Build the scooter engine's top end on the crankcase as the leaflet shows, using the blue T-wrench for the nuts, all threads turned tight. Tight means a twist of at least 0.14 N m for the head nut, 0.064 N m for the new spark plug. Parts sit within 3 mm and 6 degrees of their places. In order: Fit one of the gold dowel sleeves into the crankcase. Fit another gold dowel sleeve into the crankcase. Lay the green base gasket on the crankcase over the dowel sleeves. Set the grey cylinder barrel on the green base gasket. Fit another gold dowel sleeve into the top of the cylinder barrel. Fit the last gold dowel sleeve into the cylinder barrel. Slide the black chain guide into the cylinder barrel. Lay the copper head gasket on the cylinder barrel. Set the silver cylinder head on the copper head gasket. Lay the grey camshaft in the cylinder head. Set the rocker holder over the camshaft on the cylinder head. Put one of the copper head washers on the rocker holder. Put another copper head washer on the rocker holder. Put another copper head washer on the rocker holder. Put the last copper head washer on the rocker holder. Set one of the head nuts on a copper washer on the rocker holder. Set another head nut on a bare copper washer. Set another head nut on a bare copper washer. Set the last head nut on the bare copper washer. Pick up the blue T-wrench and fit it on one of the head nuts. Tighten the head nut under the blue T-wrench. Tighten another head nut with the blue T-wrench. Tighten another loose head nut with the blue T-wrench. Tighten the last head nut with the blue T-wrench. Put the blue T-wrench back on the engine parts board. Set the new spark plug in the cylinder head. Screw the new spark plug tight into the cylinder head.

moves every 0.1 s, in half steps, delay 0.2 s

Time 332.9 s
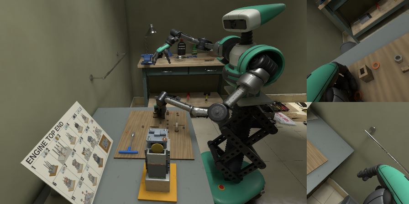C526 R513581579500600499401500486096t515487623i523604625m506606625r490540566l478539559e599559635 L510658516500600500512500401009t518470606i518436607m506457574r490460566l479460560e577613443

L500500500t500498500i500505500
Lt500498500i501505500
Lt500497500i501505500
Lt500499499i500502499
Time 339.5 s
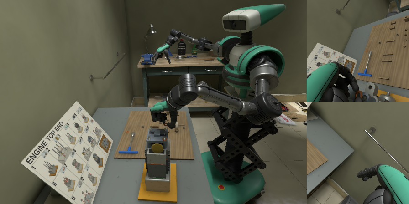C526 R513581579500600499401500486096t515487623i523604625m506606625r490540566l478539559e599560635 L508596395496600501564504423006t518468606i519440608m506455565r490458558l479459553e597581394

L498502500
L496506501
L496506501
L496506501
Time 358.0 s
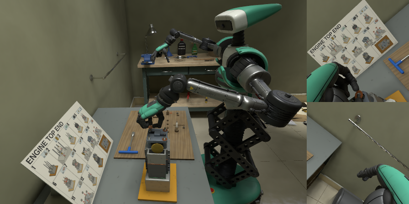C526 R511581589500600499400500503096t515487623i523604625m506606625r490540566l478539559e606559630 L493598395499600500600501490005t517468606i519440608m507455566r490458558l479459552e598571378

L500508502
L500504502i500505498
Li501503498
Li500501500
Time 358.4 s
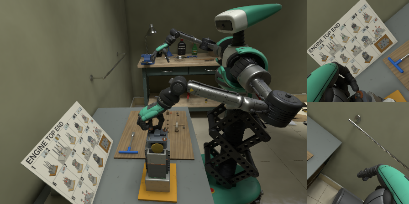C526 R511581589500600499400500503096t515487623i523604625m506606625r490540566l478539559e606559630 L493600395499600500600501490005t517468607i518440607m507455566r490458559l478459553e599571378

Lt500501500i500499500
Lt500502500i500498500
Lt500503500i500498500
Lt500506500i499493500m500501503r500500502l500500502
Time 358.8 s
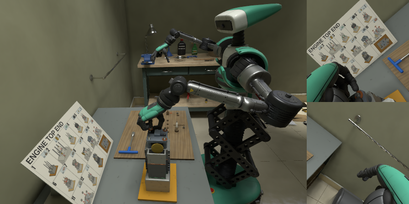C526 R511581589500600499400500503096t515487623i523604625m506606625r490540566l478539559e606559630 L493600396499600500600501490007t517469607i518439608m507455566r490458559l478459553e599571378

Lm500501505r500501505
Lt500503500m500500506
Lm500500505r500502503l500500502
Lr500500502
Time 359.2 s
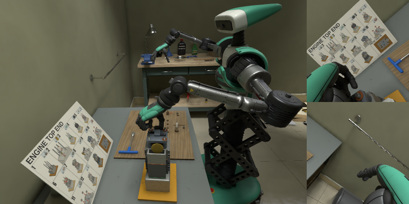C526 R511581589500600499400500503096t515487623i523604625m506606625r490540566l478539559e606559630 L493600396499600500600501490015t517475606i517433608m507456570r490459563l478459555e599571378

Lr500500502l500500502
Lm500500501
Ll501502502
L500498500l501502502
L500482500l500501501
L500464500
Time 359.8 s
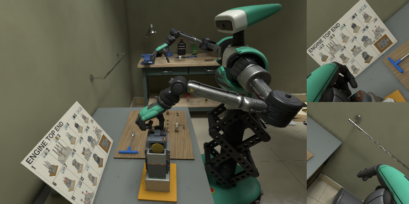C526 R511581589500600499400500503096t515487623i523604625m506606625r490540566l478539559e606559630 L493600396499600500600501490015t517475606i517432608m507456574r490460566l479461559e599571378

L500458498
L500460498l501500500
L500476500
hold
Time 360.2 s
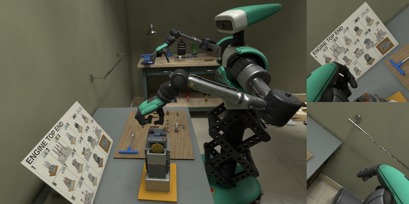C526 R511581589500600499400500503096t515487623i523604625m506606625r490540566l478539559e606559630 L493592395499600500600501490015t517475606i517432608m507456574r490460566l478461559e597570378

L500498500
hold
hold
L499498504
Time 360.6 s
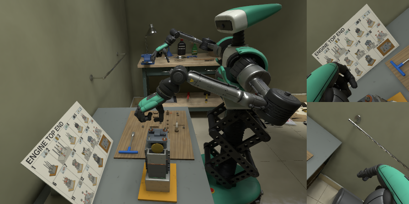C526 R511581589500600499400500503096t515487623i523604625m506606625r490540566l478539559e606559630 L493590395499600500600501490015t517475606i517432608m507456574r490460566l479461559e597569378

L494492513496504499500
L489482527492512500500
L482474544488520500500
L477468563485526499500
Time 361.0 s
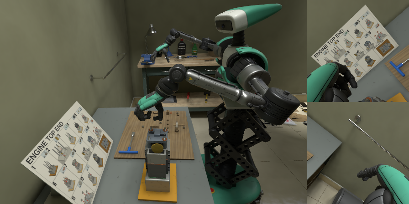C526 R511581589500600499400500503096t515487623i523604625m506606625r490540566l478539559e606559630 L492589397499600498599500488015t517475606i517432608m507456574r490460566l479461559e596569378

L473466583483532497500
L473468605481538497500
L475472627481544497500
Re500500498 L481480648483550497500e415466534
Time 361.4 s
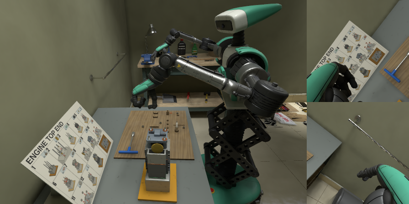C526 R511581589500600500400500503096t515487623i523604625m506606625r490540566l478539559e606559630 L486582415499599485593495464015t517475606i517432608m507456574r490460566l479461559e582560380

Re502500500 L493490666487556494500e407480544
L508504680490560492500e404490553
Re500502500 L523506687497562493500e406498565
L543514685500562490500e413514569
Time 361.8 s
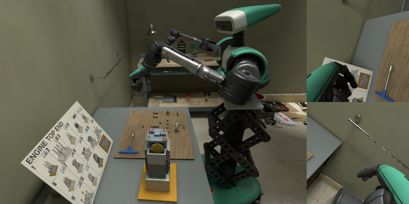C526 R511581589500600499400500503096t515487623i523604625m506606625r490540566l478539559e606559630 L484580450494597475571486431015t517475606i517432608m507456574r490460566l479461559e562554390

L559516680504562489500e419524576
L573516667508560488500e429532579
L582514651512556488500e440544579
L582506633514552487500e451546576
